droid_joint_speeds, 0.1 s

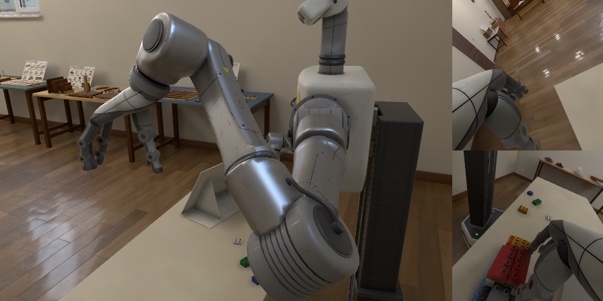R joints 12 73 -81 39 -19 75 38, 241 -664 108, -25 4 -97, 23 97 -1, 39, tips 12 12 134, 17 85 135, 7 49 68, -11 47 60. L joints -3 83 48 139 93 -99 44, 402 450 666, 0 0 -100, -100 0 0, 104, tips 9 10 133, 25 -112 135, 6 -113 135, -11 -113 131. Torso joints 904. Base. Camera 75 1019 917, 23 -91 -34, -97 -24 -2

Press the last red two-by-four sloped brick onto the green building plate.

[-0.01, 0.01, 0.01, 0.02, 0.00, -0.01, 0.00, 0.77, 0.010, -0.001, 0.000, 0.000, 0.000, 0.000, 0.000, 0.000, 0.000, 0.000, 0.000, 0.000, 0.00, -0.01, 0.01, 0.00, 0.00, -0.01, -0.01, 0.00, 0.000, 0.000, 0.000, 0.000, 0.000, 0.000, 0.000, 0.000, 0.000, 0.000, 0.000, 0.000, 0.001, 0.000, 0.000, 0.00]
